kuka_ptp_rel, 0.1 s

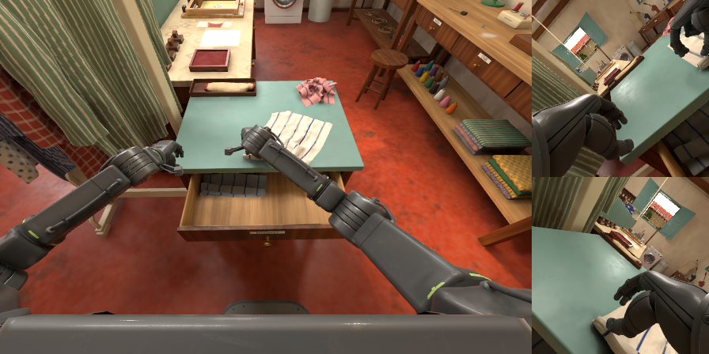R joints 46 1 -54 70 5 -59 49, 632 68 848, 19 12 -97, 97 15 21, 28, tips 12 19 104, 20 60 105, 5 60 105, -8 34 55, -18 33 49. L joints 25 56 -40 112 20 -55 52, 551 278 873, 26 1 -97, -97 -1 -26, 24, tips 13 -22 104, 20 -58 105, 5 -58 105, -9 -34 55, -18 -33 50. Torso joints 721. Base. Head 0 54. Camera 127 2 1380, 58 0 -82, 0 -100 0

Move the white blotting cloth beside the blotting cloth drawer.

R: PTP_REL {A1 0.06, A2 0.18, A3 0.24, A4 1.14, A5 -0.14, A6 -1.33, A7 0.26}
